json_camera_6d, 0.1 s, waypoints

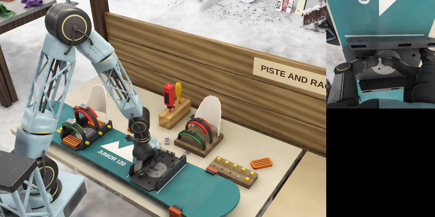R -56 255 1669, 12 76 64, 64 -55 54, 6, tips 0 -17 157, 30 108 169, 0 12 160, -30 116 165. Base. Camera 1239, -6 -81 -58
{"arm": {"position": [-0.056, 0.255, 1.669], "rotation": [-0.758, -0.341, 0.557, 0.641, -0.550, 0.536], "gripper": 0.006, "thumb": [0.000, -0.017, 0.157], "index": [0.030, 0.108, 0.169], "middle": [0.000, 0.012, 0.160], "ring": [-0.030, 0.116, 0.165]}, "base": [0.000, 0.000, 0.000]}

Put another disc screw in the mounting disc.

{"arm": {"position": [-0.056, 0.255, 1.669], "rotation": [-0.764, -0.340, 0.548, 0.635, -0.551, 0.542], "gripper": 0.018, "thumb": [0.000, -0.023, 0.158], "index": [0.030, 0.117, 0.164], "middle": [0.000, 0.019, 0.160], "ring": [-0.030, 0.121, 0.161]}, "base": [0.000, 0.000, 0.000]}
